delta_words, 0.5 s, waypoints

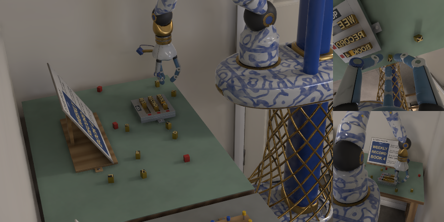R -45 911 1840, 0 100 0, 55 0 84, 30, tips 0 -23 146, 20 11 147, -21 12 146. Base. Camera 990, -2 50 87, 100 5 0

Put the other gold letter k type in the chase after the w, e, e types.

R left 32 down 18 away 67 cw 24 open 1t500500500i500500500m500500500 B500500500
